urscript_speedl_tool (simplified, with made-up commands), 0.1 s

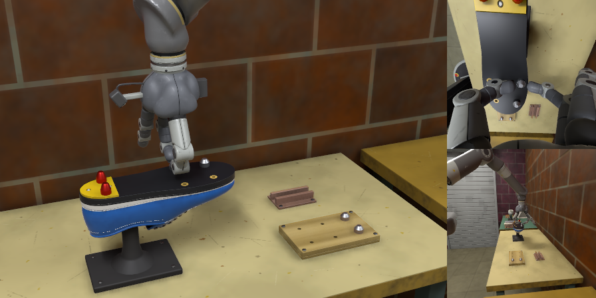R -94 450 946, 0 100 0, -34 0 94, 21, tips 0 -23 158, 30 115 166, 0 21 161, -30 112 167. Base. Camera 626, 0 41 91, 100 1 0

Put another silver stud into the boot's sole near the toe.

speedl(in_tool([0.000, 0.000, 0.000, 0.00, 0.00, 0.00]), a=5)
rq_move(219)
set_thumb([0.000, 0.000, 0.000])
set_index([0.000, 0.000, 0.000])
set_middle([0.000, 0.000, 0.000])
set_ring([0.000, 0.015, -0.015])
set_base([0.000, 0.000, 0.00])
